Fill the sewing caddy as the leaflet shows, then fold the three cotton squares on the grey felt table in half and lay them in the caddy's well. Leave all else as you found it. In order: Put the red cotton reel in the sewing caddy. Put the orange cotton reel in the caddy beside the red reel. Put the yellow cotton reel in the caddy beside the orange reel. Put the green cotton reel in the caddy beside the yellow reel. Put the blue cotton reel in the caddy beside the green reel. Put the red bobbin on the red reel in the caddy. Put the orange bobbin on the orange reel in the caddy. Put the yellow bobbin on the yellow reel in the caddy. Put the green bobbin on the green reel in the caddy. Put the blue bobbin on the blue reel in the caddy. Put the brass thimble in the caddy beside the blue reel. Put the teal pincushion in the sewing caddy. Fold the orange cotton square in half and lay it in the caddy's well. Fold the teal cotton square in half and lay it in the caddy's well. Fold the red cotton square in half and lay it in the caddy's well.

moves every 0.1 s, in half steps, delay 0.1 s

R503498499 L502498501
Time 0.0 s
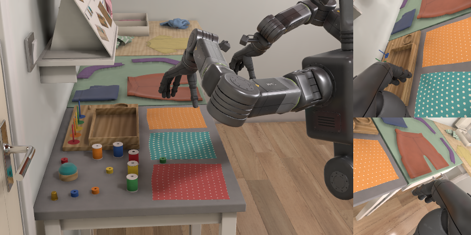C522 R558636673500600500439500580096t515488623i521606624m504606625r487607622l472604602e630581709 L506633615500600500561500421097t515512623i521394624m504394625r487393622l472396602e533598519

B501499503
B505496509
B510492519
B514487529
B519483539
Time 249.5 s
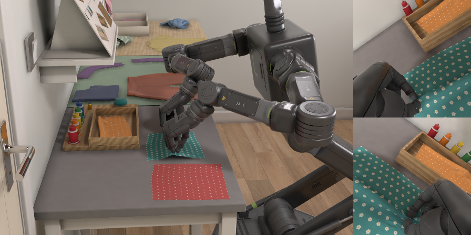C522 R497672639503599484402500483000t516538621i517553622m507544570r490540562l479539556e501632728 L501667598500599514600500505000t516459623i516445624m507455563r490457556l478458551e588623544

Rt500506499i501495499m500500497r500500497l500500498
Rm500500497l500500498
Rt500507498i501494498m500500497r499501498l500500498
Rt500508498i501493498m500500497l500501498
Rr500501498
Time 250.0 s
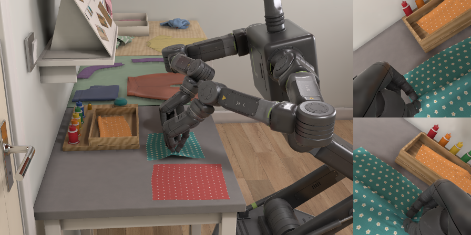C522 R497671639502599484401499483000t516539622i517554623m507544565r490540558l479540553e501632728 L501667599499599514600500505000t516459623i516445624m507455563r490457556l478458551e588623544

Rm500501498r500501499l500501499
Rt500509497i501492497r500501499
Rr499501499l500501499
Rr500501499
Rr500501499
hold
R501502503
R501496503 L501496503
R501490503 L501494503499502502500
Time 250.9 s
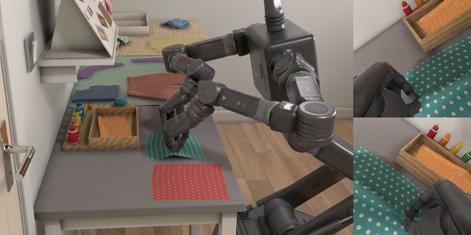C522 R497671639502599484401499483000t516539623i517554624m507545563r490543556l478542551e501632728 L501667599500599514600500505000t516459623i516445624m507455563r490457556l478458551e588623544

R502482501t500507498i501493498
R502476501t500503499i500497499 L502494501499502502500
R502480501t500502500i500499500m500500501r500500501l500500501
R501486503i500498500 L501494503500502500500
R501486503499500502500m500500502r500500502 L501490503499502502500
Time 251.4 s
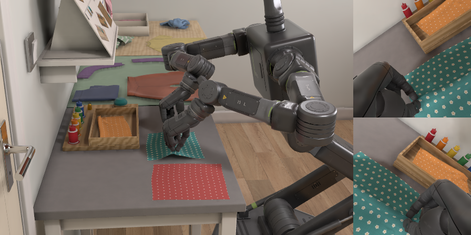C522 R497668639502599484402499483000t516539623i516554624m507545563r490543556l478542551e500630728 L501667598499599514600501504000t516459623i516445624m507455563r490457556l478458551e588622544

R499480502501500503500t500503499l501499501 L501482503501502503500
R499474502500500504500t500504499i501497499e498478495 L501476503500502504500
R502470501500500504500 L502472501500502504500
R502470501500498504500 L502472501500502504500
R502472501i500497499 L501474503
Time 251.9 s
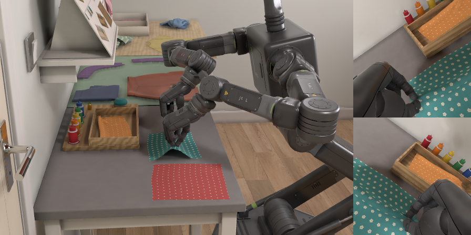C522 R497662639499599485402497483000t516539624i517554624m507545565r490543558l479541552e500626727 L500662598496599514600504502000t516459623i516445624m507455563r490457556l478458551e589620544

R499478502499500502500 L501480503499502502500
R501486503499500502500 L501486503499502502500
hold
hold
hold
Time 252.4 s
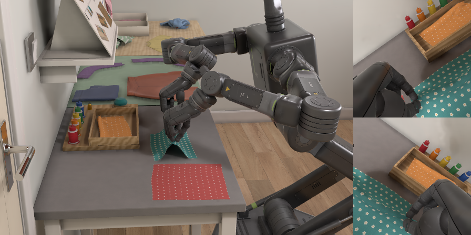C522 R497658639498599485402495482000t516539624i516554624m507545565r490543558l479541552e500624727 L500658599495599514600505501000t516459623i516445624m507455563r490457556l478458551e590619544

hold
R502496501 L502496501
R501486503499500502500 L501484503499500502500
R499472502500500504500 L499472502
R499460502500500504500 L499460502500502504500
R499454502500502504500e498454495 L497454501500502506500
R497454503500502506500e496440499 L495452502500502506500
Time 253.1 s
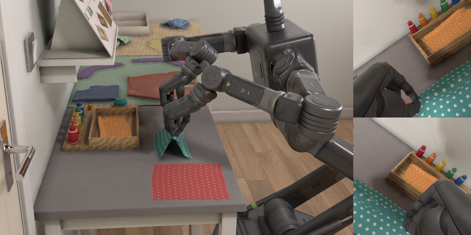C522 R496653639496599485402493482000t516539624i516554624m507545565r490543558l479541552e500621726 L500653598493599514600507500000t516459623i516445624m507455563r490457556l478458551e590618544

R494458504e497450503 L493458506500500504500
R489466513499500504500 L490466513499500504500
R483468521 L485468522
R481472533499500502500 L480472535499500502500
R477476542 L477476542
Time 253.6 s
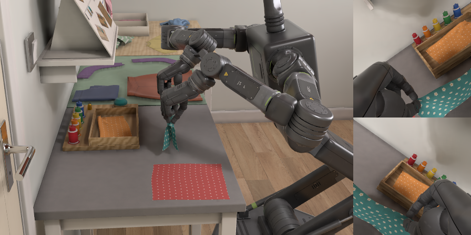C522 R493643642492598484402489483000t516539624i516554624m507545565r490543558l479541552e499611729 L497643601489598514599511500000t516459623i516445624m507455563r490457556l478458551e584622544

R476482544499500502500 L476480544499500502500
R476486544 L476484544
R479488543 L476490544
R479492543 L478492545
R477494542e503496546 L478492545
